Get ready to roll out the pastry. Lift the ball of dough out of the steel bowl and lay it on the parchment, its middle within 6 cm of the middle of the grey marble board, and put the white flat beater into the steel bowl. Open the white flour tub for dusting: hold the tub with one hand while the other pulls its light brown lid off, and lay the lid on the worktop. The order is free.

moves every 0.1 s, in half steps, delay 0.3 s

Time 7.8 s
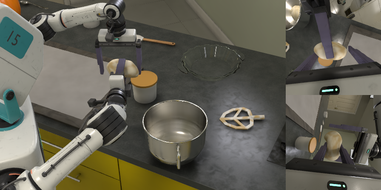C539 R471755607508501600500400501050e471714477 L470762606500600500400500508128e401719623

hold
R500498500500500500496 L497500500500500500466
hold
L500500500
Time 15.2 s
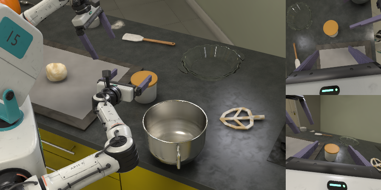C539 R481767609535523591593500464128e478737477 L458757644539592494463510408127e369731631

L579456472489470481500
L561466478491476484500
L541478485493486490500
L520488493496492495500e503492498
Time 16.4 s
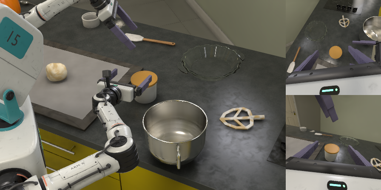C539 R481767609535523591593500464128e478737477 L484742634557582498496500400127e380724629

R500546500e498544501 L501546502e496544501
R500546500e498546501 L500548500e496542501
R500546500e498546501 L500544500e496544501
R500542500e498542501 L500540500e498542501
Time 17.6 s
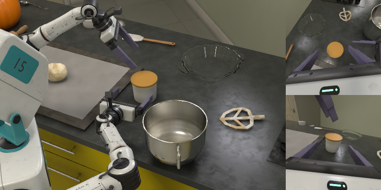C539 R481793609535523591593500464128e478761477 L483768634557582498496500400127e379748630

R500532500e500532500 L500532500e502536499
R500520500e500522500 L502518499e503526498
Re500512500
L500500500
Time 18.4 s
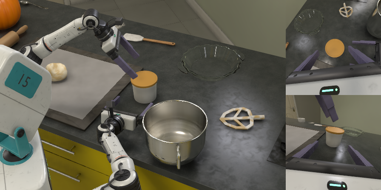C539 R481800609535523591593500464128e478771477 L484776634557582498496500400127e380758629

R520502537506488498500 L518542494
R530506558508482497500 L528558494
R533506565509478496500 L531562492
R527506557506484498500 L528552494
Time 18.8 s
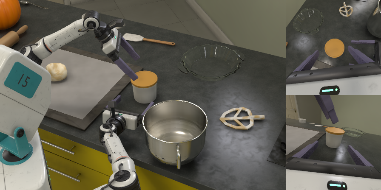C539 R484801613531520593595500468128e477773478 L486780633557582498496500400127e380759630

R515506544 L523538498
R503502525 L513520501
R501502509
hold
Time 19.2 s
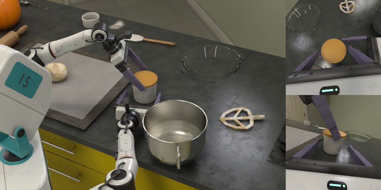C539 R489802625521516596598500479128e472779486 L492791632557582498496500400127e383762630

L499498498499500498491
L500500500
hold
L500500500501500502491
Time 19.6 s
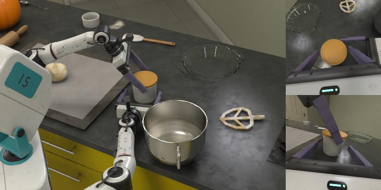C539 R489802626521516596598500478128e471779487 L492792632557582498496500400127e383762630

hold
L500500500500500500491
hold
hold
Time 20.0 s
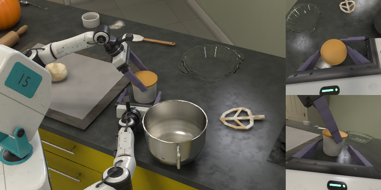C539 R489802626521516596598500478128e471779487 L492792632557582498496500400113e383762630

hold
L500498493500500500491
L497496485
L494496472
L491496464
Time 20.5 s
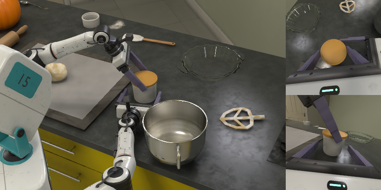C539 R489802626521516596598500478128e471779487 L492792632557582498496500400109e383762630

L494500468
L495502476
L498502487
hold
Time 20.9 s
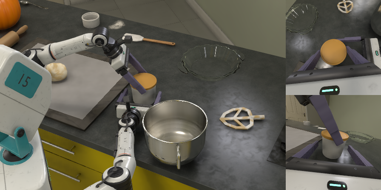C539 R489802626521516596598500478128e471779487 L491792626557582498496500400109e381762630

hold
R500500500500500500491
hold
hold
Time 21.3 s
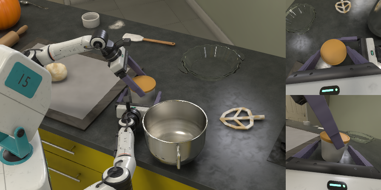C539 R489802626521516596598500478128e471779487 L490792624557582498496500400109e381762630

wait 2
R500500500500500500491
hold
R500500500500500500491
hold
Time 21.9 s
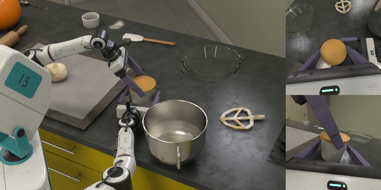C539 R489802626521516596598500478110e471779487 L490792624557582498496500400109e381762630

R500500500500500500491
hold
R500500500500500500491
hold
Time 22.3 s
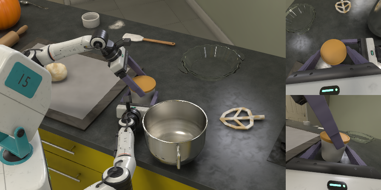C539 R489802626521516596598500478097e471779487 L490792624557582498496500400109e381762630

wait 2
R500502500 L500494500
R500506500 L500488500
L500476500
L500468500
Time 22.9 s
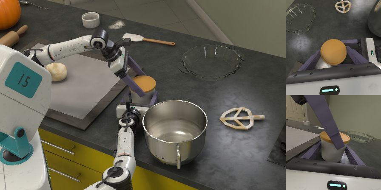C539 R489802626521516596598500478096e471779487 L490792624557582498496500400109e381762630

R502504499 L500468500500500500500
R502502499 L500470500
L500482500
hold
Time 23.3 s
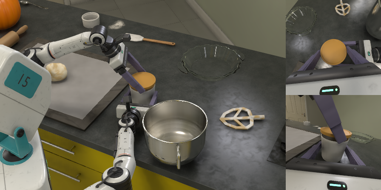C539 R489802627521516596598500478096e471780487 L490785624557582498496500400109e382760630

R502502499500500500500
hold
hold
R500502500500500500532 L513500498e509488496
L532500494
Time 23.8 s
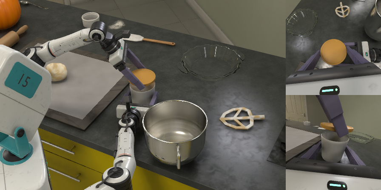C539 R489802626521516596598500478096e471780487 L490783624557582498496500400109e383760629

L553498488
L570500484
L576498482
R500498497 L576500482
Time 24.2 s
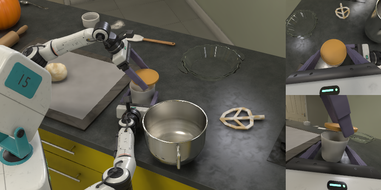C539 R489802626521516596598500478124e471780487 L497783622557582497496500400109e389757628

R495494479 L571506485502500499500
R489490454500504500500 L567516486501500502500
R478486432500512500500 L559528486502500506500
R467486418500518500500 L551542488501500509500
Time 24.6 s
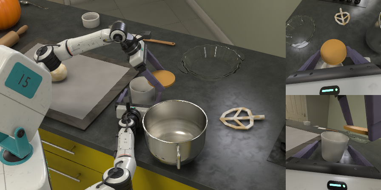C539 R489802625521516596598500478128e472779485 L513784619557582497496500400109e404754622

R463490408500518500500 L540554491500498510500
R462492407500512500500 L534564492501498512500
R462496407 L530568493502500513500
R463500408500498500500 L525566494502500513500
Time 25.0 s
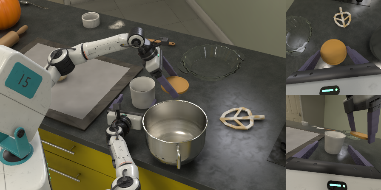C539 R482799607532516593595500468128e480777472 L524793616551586497496499400109e417755615

R464502410500494500500 L516552498501500509500
R466502413500494500500 L507538500
R473502433500494500500 L503530500
R481502457 L500524500500500500500
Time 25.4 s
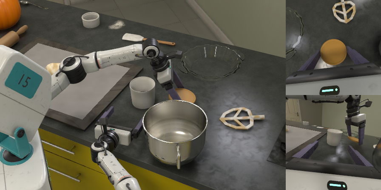C539 R474798587532515593595500467128e486776457 L530806615543590498496500400109e427759608

R490504480 L500516500
hold
hold
hold
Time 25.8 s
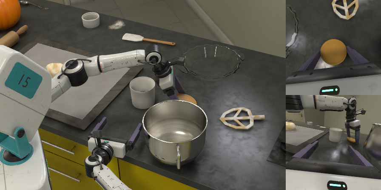C539 R470798576530515594595500470128e487777448 L530811615542591498496500400109e427761608

R500500500
L500502500500500500519
hold
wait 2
L502498499
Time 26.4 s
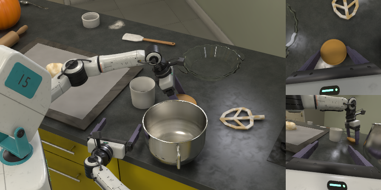C539 R470799576530515594595500470128e487777448 L530811615543590498496500400123e427761608

L502476499500500493500
L506450495498500484460
L528446484498502474460
L558458470498504467460
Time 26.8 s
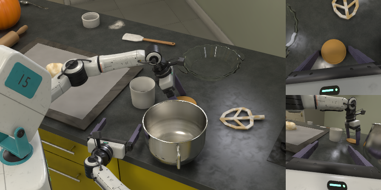C539 R470799576530515594595500470128e487777448 L530808614546589498496500400128e426761609

L576472462497502462460e500506503
L584478459496502461460
L587482453497502462460
L591486451497502462460
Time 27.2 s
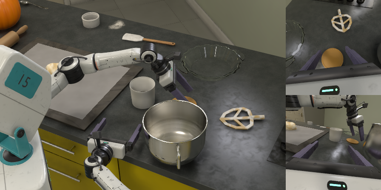C539 R470799576530515594595500470128e487777448 L541800609563577496494500400088e424761612

L595490450497502462500
L593494452500502466500
L574498459500502473500
L550500471499500481500
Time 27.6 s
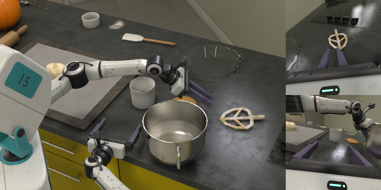C539 R470799576530515594595500470128e487777448 L560797599582557493492499400027e430766606

L526500488500500490500
hold
hold
hold
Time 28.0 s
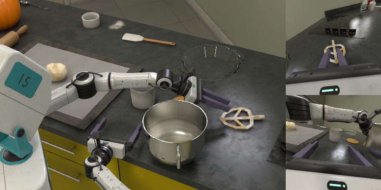C539 R470799576530515594595500470128e487777448 L572797592589545492491500400027e437771599

L506522498498498501500
L512542496500496503500
L516550495501496504500
L516546498
L513538498
